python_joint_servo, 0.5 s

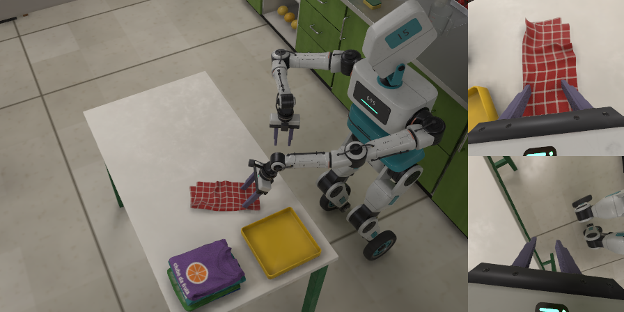R joints 78 48 -78 112 84 -96 8, 422 -201 871, 0 0 -100, -82 57 0, 50. L joints 79 -14 -85 21 75 -53 -172, 707 -71 819, 44 -24 -87, -48 -88 0, 80. Torso joints 318. Base. Camera 1376 947 2557, -33 -55 -77, -85 52 -1
right.servo_j([1.369, 0.837, -1.366, 1.953, 1.468, -1.670, 0.138])
right.gripper.move(0.050)
left.servo_j([1.373, -0.247, -1.480, 0.364, 1.300, -0.924, -2.993])
left.gripper.move(0.080)
torso.move(0.318)
base.move(0.000, 0.000, 0.000)

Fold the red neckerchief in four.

right.servo_j([1.369, 0.836, -1.367, 1.951, 1.468, -1.671, 0.137])
left.servo_j([1.365, -0.081, -1.562, 0.738, 1.171, -0.951, -2.655])
